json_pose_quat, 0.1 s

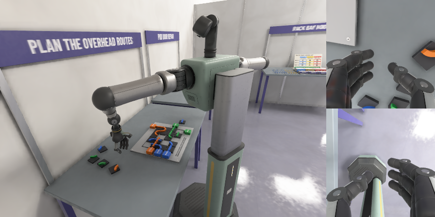R 278 -457 963, -4 -4 -100, -62 -78 5, 26, tips 0 -23 145, 23 21 146, 0 21 146, -23 21 146. L 320 506 888, 2 -4 -100, -63 78 -4, 25, tips 0 22 145, 23 -21 147, 0 -20 147, -23 -20 147. Base. Camera -557 706 1550, 77 -48 -41, -55 -83 -6
{"right": {"position": [0.278, -0.457, 0.963], "rotation": [0.025, 0.944, -0.330, -0.010], "gripper": 0.026, "thumb": [0.000, -0.023, 0.145], "index": [0.023, 0.021, 0.146], "middle": [0.000, 0.021, 0.146], "ring": [-0.023, 0.021, 0.146]}, "left": {"position": [0.320, 0.506, 0.888], "rotation": [0.002, -0.334, 0.942, -0.021], "gripper": 0.025, "thumb": [0.000, 0.022, 0.145], "index": [0.023, -0.021, 0.147], "middle": [0.000, -0.020, 0.147], "ring": [-0.023, -0.020, 0.147]}, "base": [0.000, 0.000, 0.000]}

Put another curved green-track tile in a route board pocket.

{"right": {"middle": [0.000, 0.021, 0.147]}, "left": {"position": [0.324, 0.566, 0.886], "rotation": [0.008, -0.419, 0.908, -0.019], "middle": [0.000, -0.021, 0.147], "ring": [-0.023, -0.021, 0.147]}}
